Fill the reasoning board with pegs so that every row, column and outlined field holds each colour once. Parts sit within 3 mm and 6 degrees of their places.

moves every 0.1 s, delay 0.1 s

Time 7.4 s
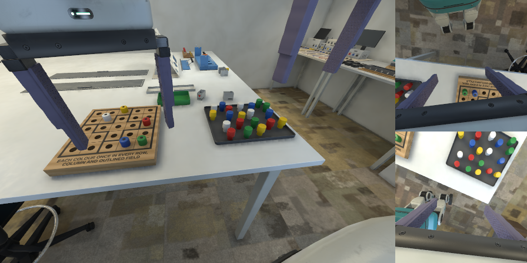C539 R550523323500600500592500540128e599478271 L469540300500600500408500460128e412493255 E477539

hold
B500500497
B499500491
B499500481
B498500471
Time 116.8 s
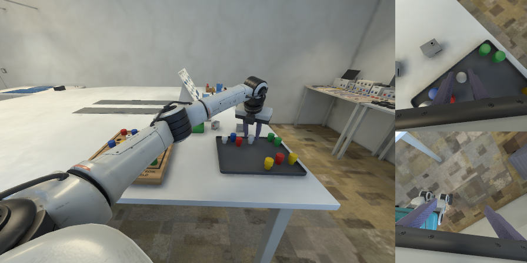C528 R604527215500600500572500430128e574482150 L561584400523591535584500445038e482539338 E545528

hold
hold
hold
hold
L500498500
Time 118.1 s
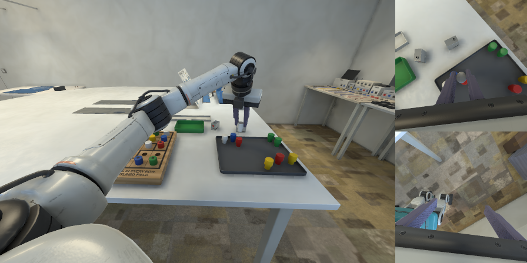C528 R604527215500600500572500430128e574482150 L542566396521590538588500453026e468533343 E545528

L437502488499490501500
L437501488499490501500
L436501488498490501500
L436502488498490501500
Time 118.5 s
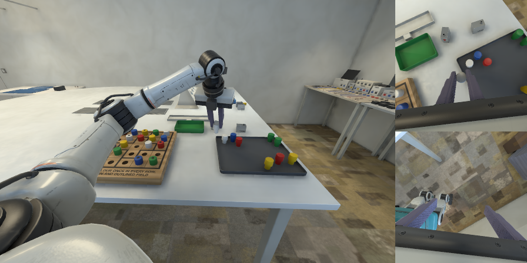C528 R604527215500600500572500430128e574482150 L515566391514590541594500467026e443537344 E545528

L437502488499489500500
L437501487499489500500
L437501487499490501500
L437501488499490501500
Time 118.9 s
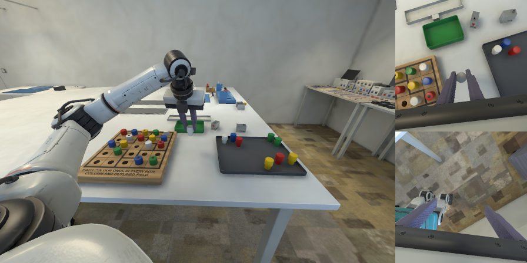C528 R604527215500600500572500430128e574482150 L487566386508590542598499482026e420539338 E545528

L437501488499490501500
L437500488499490500500
L437500488499490500500
L437500488499490500500
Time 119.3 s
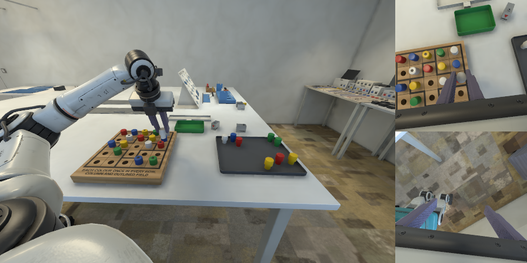C528 R604527215500600500572500430128e574482150 L456566380501590543600499499026e396540321 E545528

L437501488500490501500e467504462
L438501487500490501500e472507461
L438501488499490500500e475501456
L439501488499490500500e476489451
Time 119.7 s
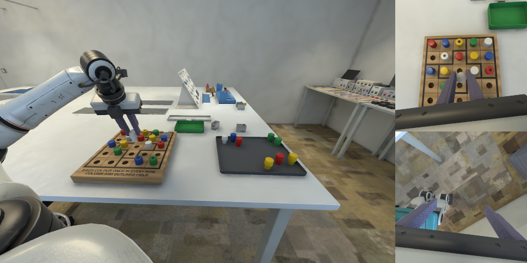C528 R604527215500600500572500430128e574482150 L432566375496591542599499512026e385541308 E545528

L445502489500491501500
L453503491500492501500
L468507494500495500500
L481510497500497500500
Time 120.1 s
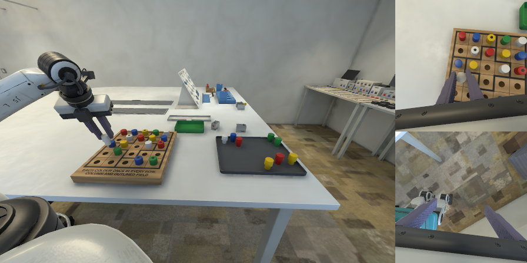C528 R604527215500600500572500430128e574482150 L410568371490591541597500524026e377539289 E545528

L492507498
L498502499
hold
hold
L500507501
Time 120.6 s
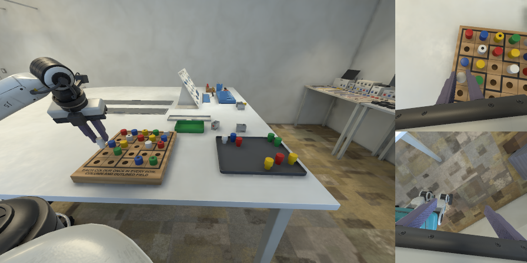C528 R604527215500600500572500430128e574482150 L407570370490591541597500526026e376539285 E545528

L500513501
L500514500
L500512499
L500509500
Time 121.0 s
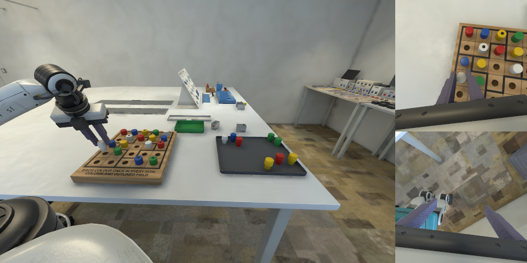C528 R604527215500600500572500430128e574482150 L407574370489591541597500526026e376539283 E545528

L500507500
L500507500
L500508500
L500509500
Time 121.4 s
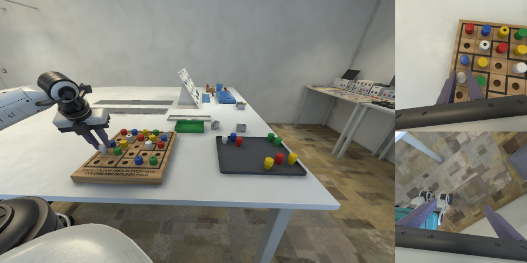C528 R604527215500600500572500430128e574482150 L407578370490591541597500526026e375540282 E545528

L500510500e499505498
L500506500
hold
hold
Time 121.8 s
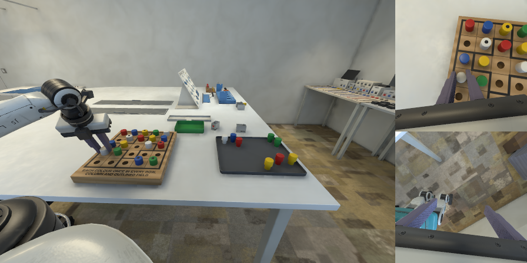C528 R604527215500600500572500430128e574482150 L407582370490591541597500526026e375541281 E545528

L500500500500500500512
hold
hold
hold
L500495500
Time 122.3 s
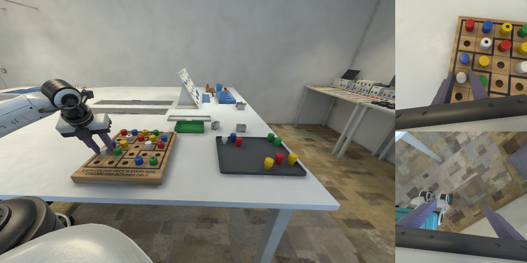C528 R604527215500600500572500430128e574482150 L407582370490591541597500526038e375541281 E545528

L500484500
L512479502
L533480506499502500500
L551486509499504500500
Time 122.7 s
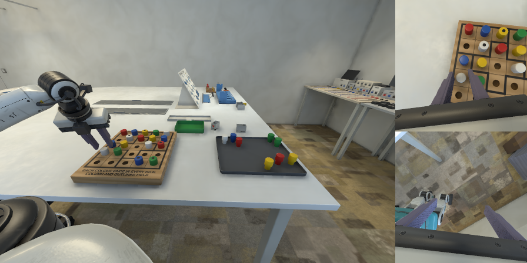C528 R604527215500600500572500430128e574482150 L409576370490591541597499526038e376540284 E545528

L561494511499504500500e519498550
L564499511499504500500e525500553
L565500511499504500500e531501554
L564500511499505500500e536504552
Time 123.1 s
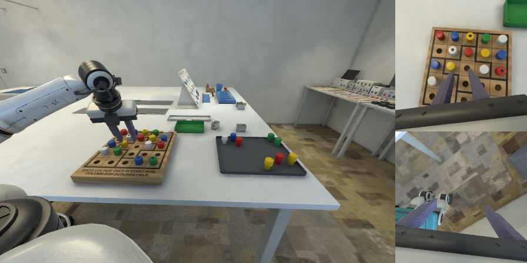C528 R604527215500600500572500430128e574482150 L433572375492591540598500520038e384538304 E545528

L565500512499505500500
L565500512499504499500
L565500511499504499500
L564500511499505500500
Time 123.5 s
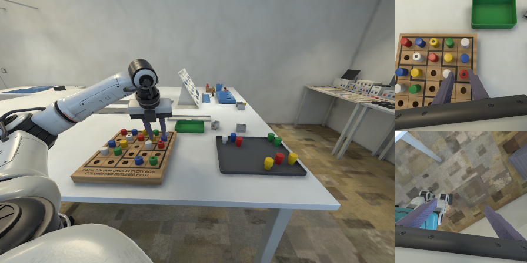C528 R604527215500600500572500430128e574482150 L461572380494592538599501514038e402540327 E545528

L565500511499505500500
L565500511500505499500e555500524
Re501499499 L565500511500505499500e553493518
Re501501500 L564500511500505499500e554489513
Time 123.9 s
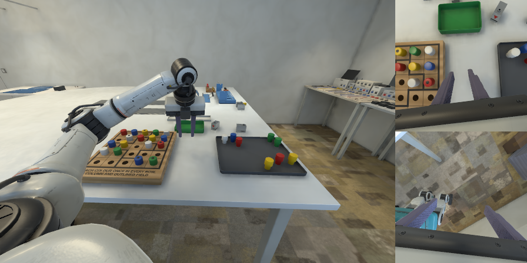C528 R604527215500600500572500430128e574482150 L489573384497593537600501507038e427542341 E545528

L564499511500505499500e557490509
L565500511499505499500e559492504
L565501511499505499500
L561502511500505499500
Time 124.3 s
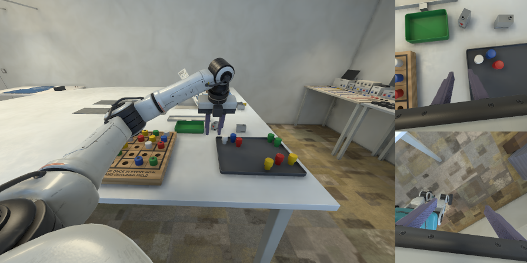C528 R604527215500600500572500430128e574482150 L518573389499594535600501500038e452538345 E545528

L554503510501504499500
L542507508501503499500
L527511506
L513510504
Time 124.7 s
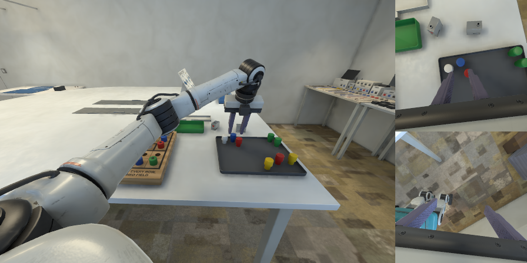C528 R604527215500600500572500430128e574482150 L541574393501594534600501495038e475535341 E545528

L504505503
L500501502500501500500
hold
L500500500
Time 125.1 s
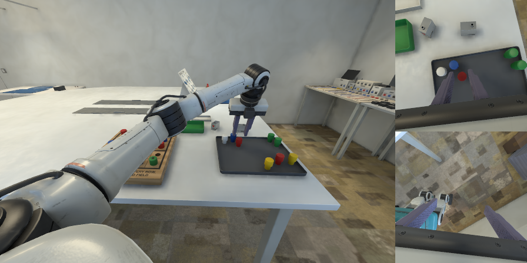C528 R604527215500600500572500430128e574482150 L544577394502594534600500494038e478536340 E545528

L500505500
L500515500
L500519500
L500516500
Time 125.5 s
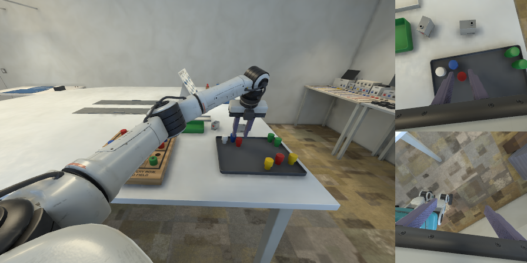C528 R604527215500600500572500430128e574482150 L544580394502594534600500493038e478537340 E545528

L500510500
hold
hold
hold
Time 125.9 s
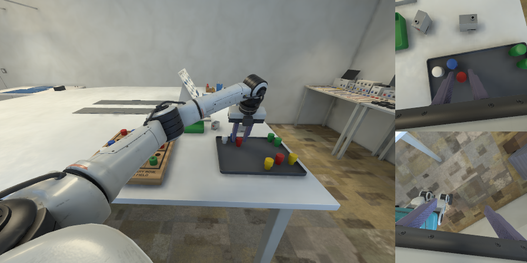C528 R604527215500600500572500430128e574482150 L544584394502594534600500493038e477540341 E545528

L500500500500500500479
hold
hold
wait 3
L500495500
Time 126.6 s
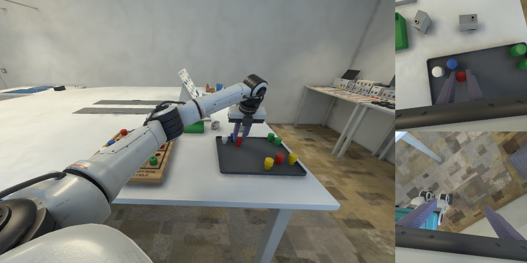C528 R604527215500600500572500430128e574482150 L544584394502594534600500493026e477540341 E545528

L500485500
L495472498
L486461496
L470463493500501500500
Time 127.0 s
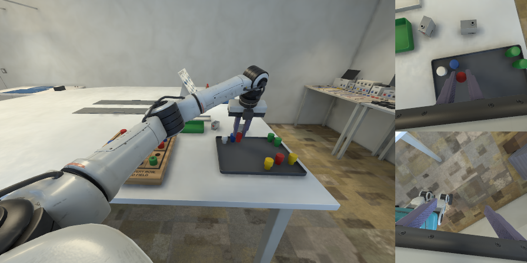C528 R604527215500600500572500430128e574482150 L543576393502594534600500493026e477536340 E545528

L453475488500502500500
L442488486499502500500e438501510
L438497484499502500500e434501505
L437501483499502501500e435505499
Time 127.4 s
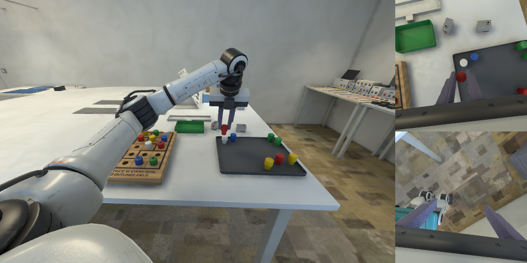C528 R604527215500600500572500430128e574482150 L522566389504594535600499490026e458534344 E545528

L437502483498502501500e437506493
L438501484498503501500e440506488
L438501484499503501500
L438501484499502501500
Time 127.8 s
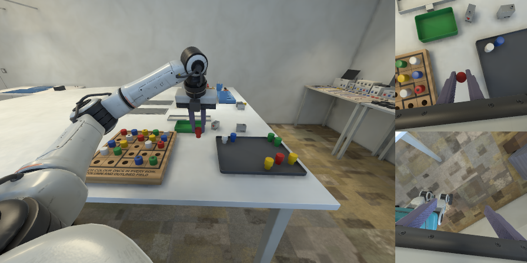C528 R604527215500600500572500430128e574482150 L495566381505594535599500486026e430536341 E545528

L438501484499502500500
L438501483499502500500
L437501483499503501500
L441502485
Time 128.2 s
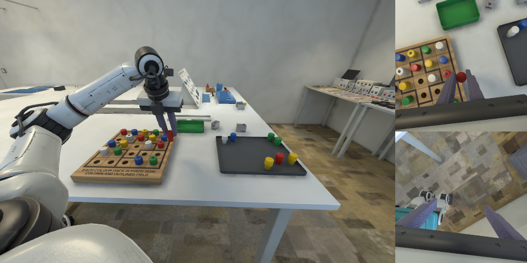C528 R604527215500600500572500430128e574482150 L469566374507594535599499483026e405539329 E545528

L449505487499502501500
L461507490
L475509494499501500500
L487509497
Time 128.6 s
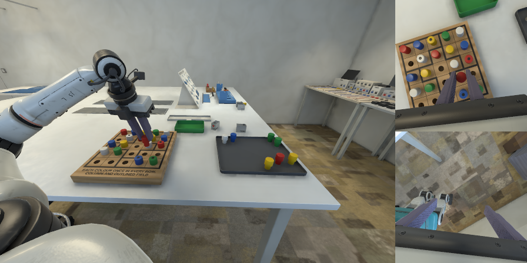C528 R604527215500600500572500430128e574482150 L449568369507594534598500480026e389541313 E545528

hold
hold
hold
hold
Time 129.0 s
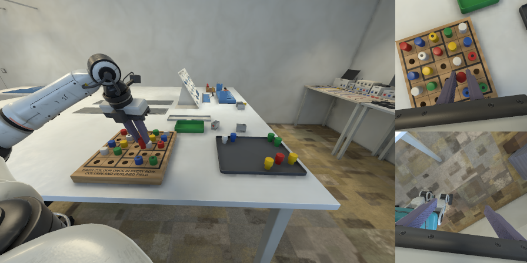C528 R604527215500600500572500430128e574482150 L447570369507594533598500480026e386541309 E545528

L499507499
L499513499
L500514500
L500512500
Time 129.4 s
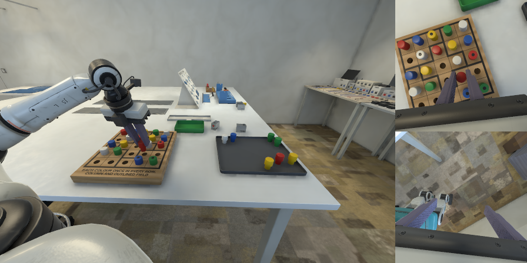C528 R604527215500600500572500430128e574482150 L446574368507594533598500480026e385541308 E545528

L500509500
L500506500
L500507500
L500508500
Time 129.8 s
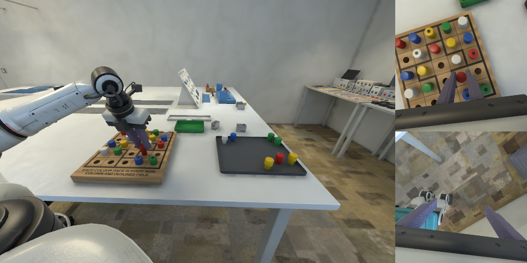C528 R604527215500600500572500430128e574482150 L446578368507594533598500480026e384541306 E545528

L500509500
L500510500
L500507500
hold
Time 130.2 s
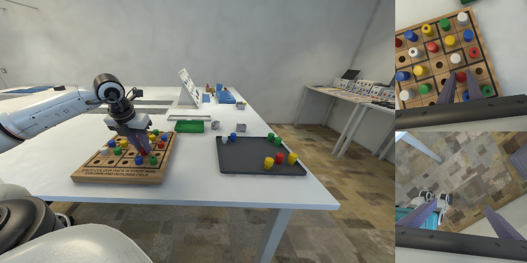C528 R604527215500600500572500430128e574482150 L446582368507594533598500480026e384541305 E545528

hold
L500500500500500500512
hold
hold
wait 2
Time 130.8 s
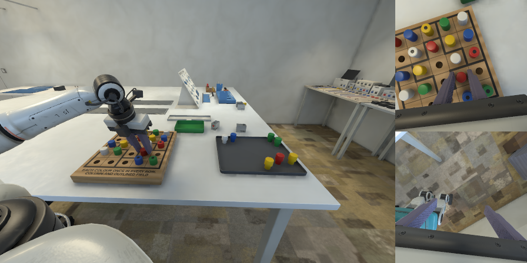C528 R604527215500600500572500430128e574482150 L446582368507594533598500480038e383541304 E545528

hold
L500495500
L500486500
L509480503500501500500
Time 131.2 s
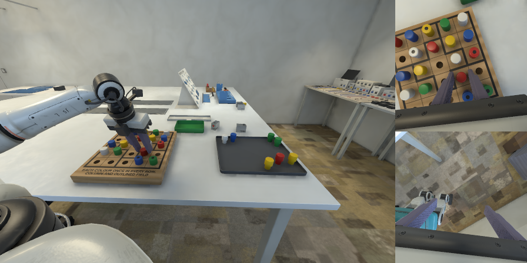C528 R604527215500600500572500430128e574482150 L446580368507594533598500480038e384541304 E545528

L526480510500502500500
L541485516500504500500
L552492519500505500500
L556497521500505500500
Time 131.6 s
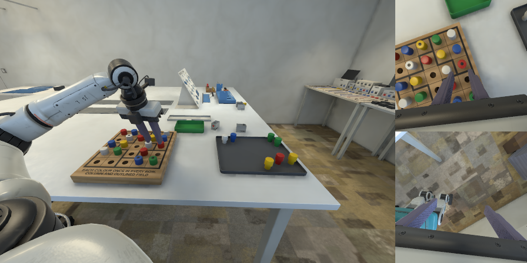C528 R604527215500600500572500430128e574482150 L459572373509594533597499476038e391540316 E545528

L557500521501506500500
L557500521501506500500e546497532
L557500521501506500500e547495528
L557499521501506500500
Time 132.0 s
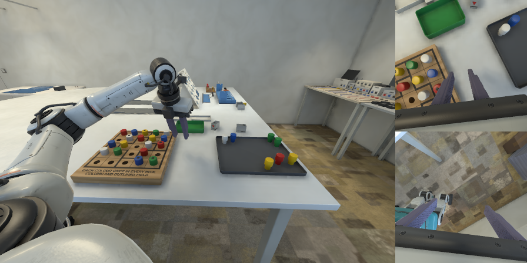C528 R604527215500600500572500430128e574482150 L484573382511594532595500468038e411540333 E545528

L557500521501506499500
L557500522501505499500
L556500522501506500500
L556500522501506500500
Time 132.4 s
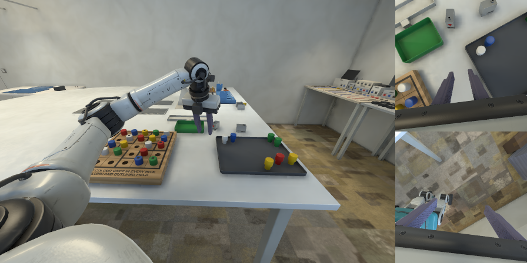C528 R604527215500600500572500430128e574482150 L509573392513594530592500460038e433538342 E545528

L556500522501506499500
L553502520501505499500
L546505518502504499500
L534507514502503499500
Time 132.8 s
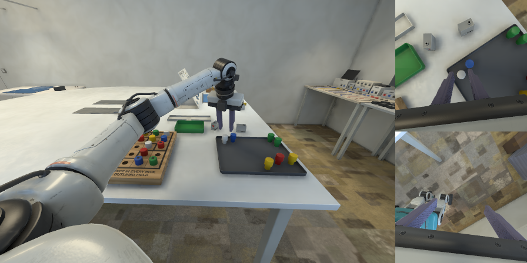C528 R604527215500600500572500430128e574482150 L532573400516595529588500452038e459536344 E545528

L520509510501502499500
L509508506501501499500
L503505503
hold
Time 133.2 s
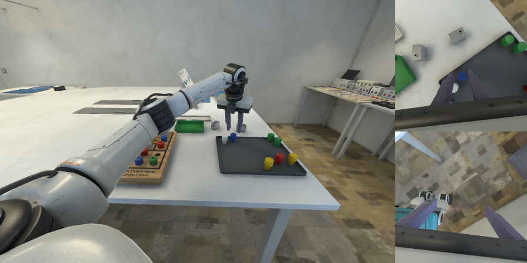C528 R604527215500600500572500430128e574482150 L540577403517594529587500450038e470535342 E545528

hold
hold
L500509500
L500518500
L500519500
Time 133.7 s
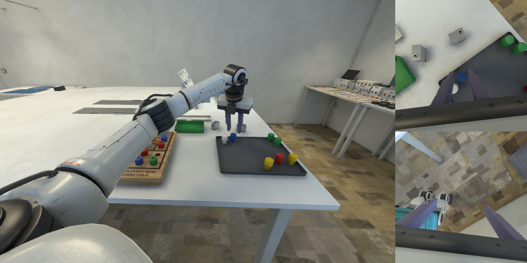C528 R604527215500600500572500430128e574482150 L541578404517594530587500450038e470536342 E545528

L500513500
L499507500
hold
hold
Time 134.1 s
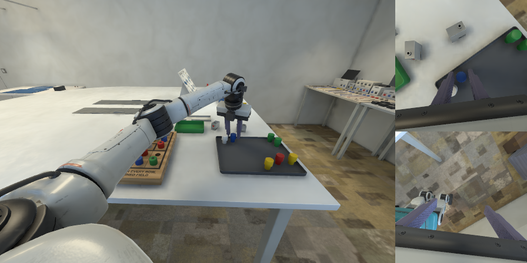C528 R604527215500600500572500430128e574482150 L540584403517594530587500450038e468539343 E545528

hold
L500500500500501500479
hold
L500500500500500500500
hold
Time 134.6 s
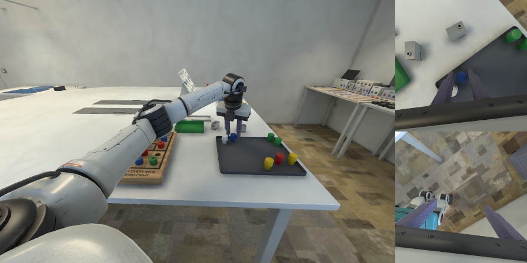C528 R604527215500600500572500430128e574482150 L540584404518594530586500450038e468539343 E545528

hold
hold
L501495500
L501486500
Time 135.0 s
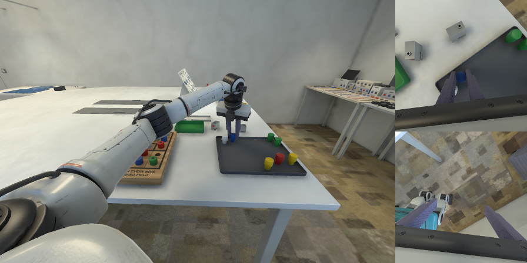C528 R604527215500600500572500430128e574482150 L540584403517594530587500450026e468539343 E545528

L495473499
L486462496500498500500
L472463491500496500500
L456475485500494500500
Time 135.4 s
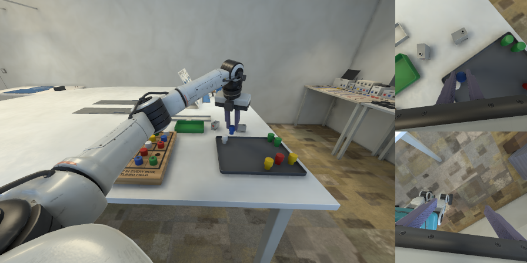C528 R604527215500600500572500430128e574482150 L537571402517594530587500451026e467535343 E545528

L444488483499493500500
L440496481499492500500
L439500480499492501500
L439501480498492501500
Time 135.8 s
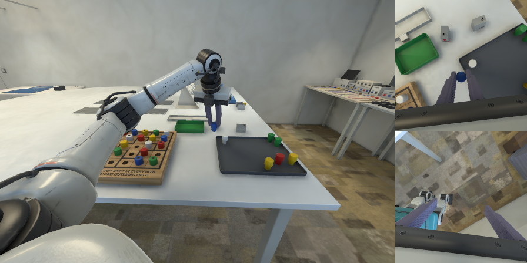C528 R604527215500600500572500430128e574482150 L513566395514593533592500461026e445535344 E545528

L439501480498492501500
L440501481499492501500
L440502480499491501500
L439501480499491500500
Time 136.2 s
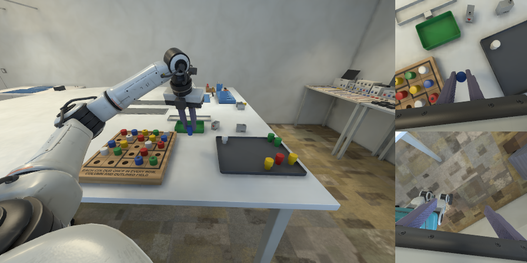C528 R604527215500600500572500430128e574482150 L487566386510594534596500472026e422538339 E545528

L439501481499492500500
L440501480499492500500
L440501480499492501500
L440501481499492501500e462505462
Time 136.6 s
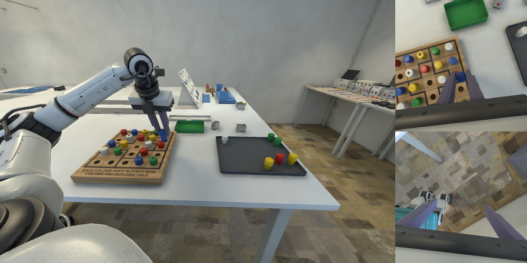C528 R604527215500600500572500430128e574482150 L461567378506594535599499485026e401539326 E545528

L444502482499492501500e468507463
L451504484499493500500e473506464
L463507488499495500500e479502468
L476510492499497500500e486499476
